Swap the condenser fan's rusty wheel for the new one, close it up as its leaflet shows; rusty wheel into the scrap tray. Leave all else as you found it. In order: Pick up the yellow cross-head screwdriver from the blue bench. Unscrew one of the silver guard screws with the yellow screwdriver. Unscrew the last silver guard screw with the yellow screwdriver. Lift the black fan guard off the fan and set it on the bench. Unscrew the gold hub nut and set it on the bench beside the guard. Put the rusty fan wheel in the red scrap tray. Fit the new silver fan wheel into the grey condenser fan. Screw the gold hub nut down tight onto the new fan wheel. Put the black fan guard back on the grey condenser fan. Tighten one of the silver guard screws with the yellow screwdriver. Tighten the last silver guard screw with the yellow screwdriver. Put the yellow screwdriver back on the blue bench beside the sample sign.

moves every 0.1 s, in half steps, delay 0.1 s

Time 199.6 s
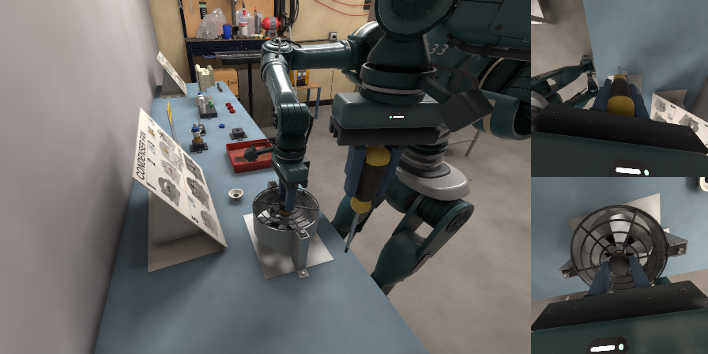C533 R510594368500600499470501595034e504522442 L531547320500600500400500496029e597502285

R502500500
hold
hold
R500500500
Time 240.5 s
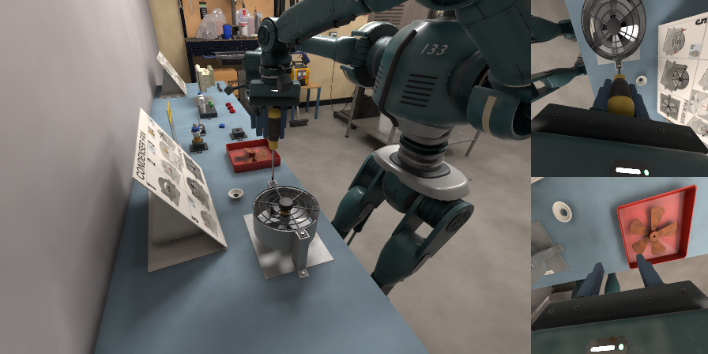C533 R489581449500600500470500595058e519516517 L502560392499600497400499503029e550482341

L500506500500594500500
L500506500500616500500
L500506500502622500500e493524474
L500506498502624500500
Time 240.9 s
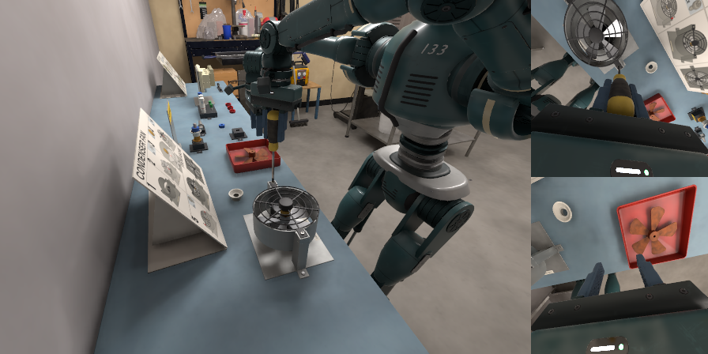C533 R489581449500600500470500595058e519516517 L502560392497600497422499562029e549486338

L500506500500622500500
L500506500500622500500
L498506500500624498500
L498506500502624498500
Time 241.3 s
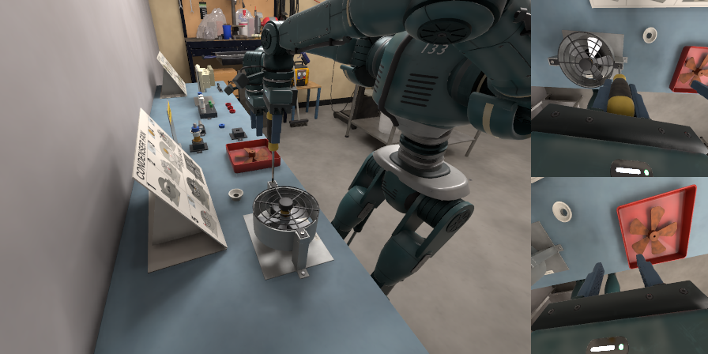C533 R489581449500600500470500595058e519516517 L502560392496600500497500600029e547491333

L500506498502624500500
L500506500502624500500
L500506500500624500500
L498506500500622500500e494522496
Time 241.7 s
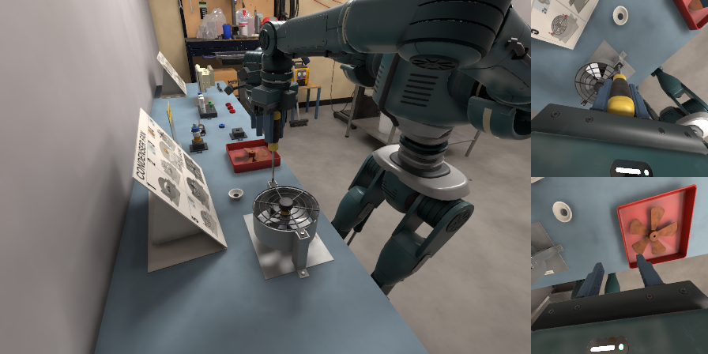C533 R489581449500600500470500595058e519516517 L502560392498600503575500566029e546497330

L498506500502622500500
L498506500502622500500
L500506500500622500500
L498506500500624500500
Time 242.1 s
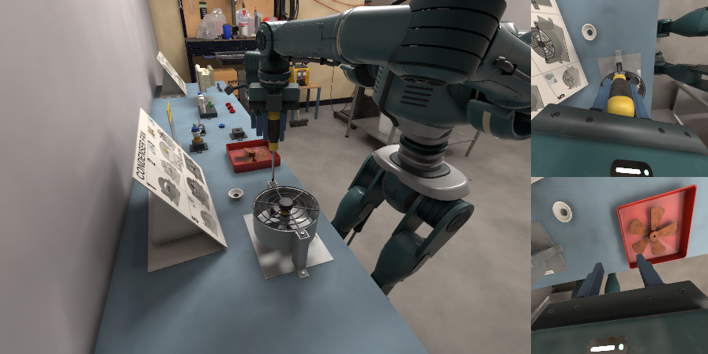C533 R489581449500600500470500595058e519516517 L502560392501600503599500486029e545502329

L498506500500624500500
L498506500500622500500
L500506500500622500500
L498506500500622500500e496510504
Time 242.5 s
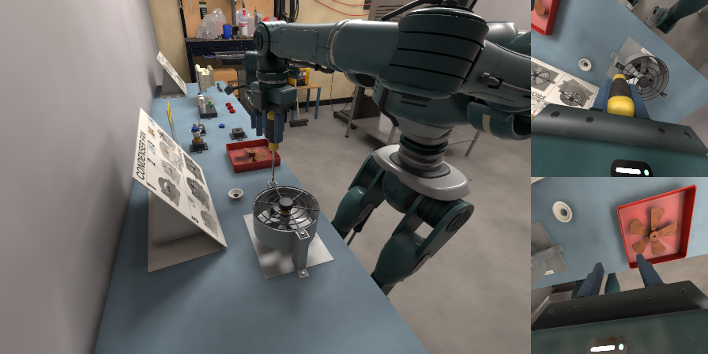C533 R489581449500600500470500595058e519516517 L502560392503600501552500415029e543506330

L498506500500614500500
L498506500500574500500
L498506500500530500500
hold
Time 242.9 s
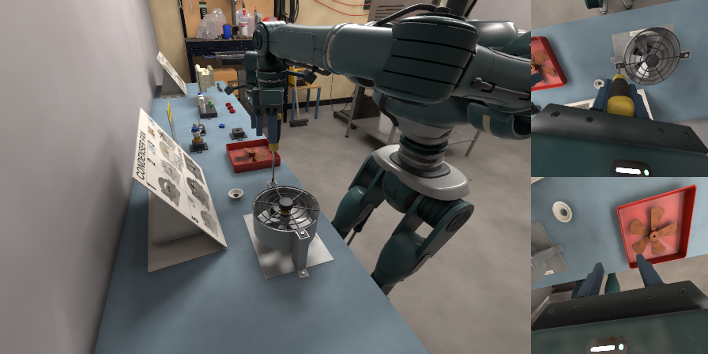C533 R489581449500600500470500595058e519516517 L502560392503600499491500400029e542508331

hold
L500496500
L500490500500494502500
L500488500500454500500
L502494498502408500500
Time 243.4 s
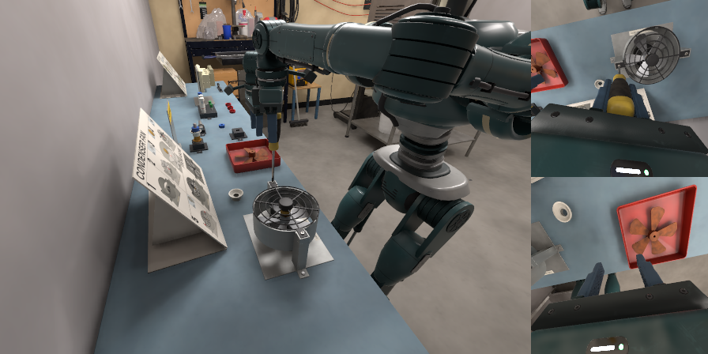C533 R489581449500600500470500595058e519516517 L502560392503600499492499400029e543507331

L500498498500382500500
L500500498500378500500e508480494
L500498502500380500500
L500498500500380500500
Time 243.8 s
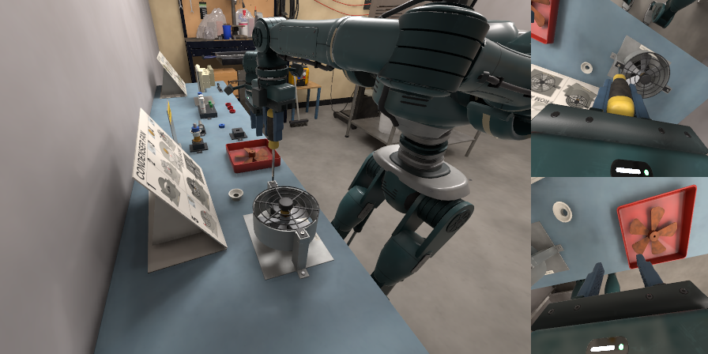C533 R489581449500600500470500595058e519516517 L502559392503600502562500421029e544505330

L502500500500380500500
L500500500500378502500
L500498500500378502500
L500500500500378500500e508472504
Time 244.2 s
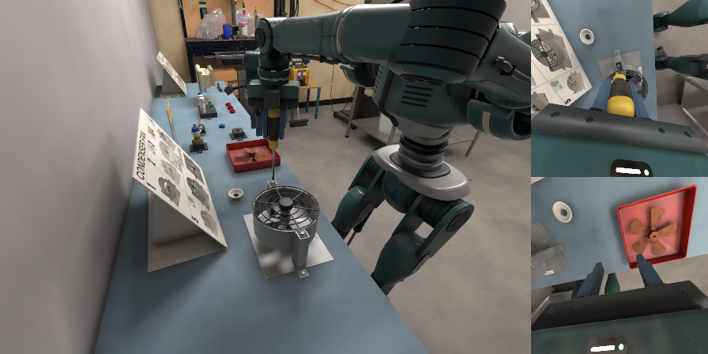C533 R489581449500600500470500595058e519516517 L502559392500600503600500496029e545501329

L502500500500378500500
L502498500500380500500
L500498500500378500500
L500500500500380500500
